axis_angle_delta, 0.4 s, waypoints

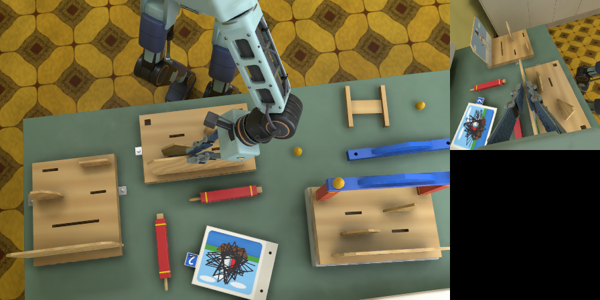R 435 228 187, 33 -54 -78, -85 -53 1, 10. Camera 634 395 1194, -23 -10 -97, -42 91 0

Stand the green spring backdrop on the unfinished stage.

position: 0.1 0.2 0.6; rotation: 0.91 0.42 0.00 2.0
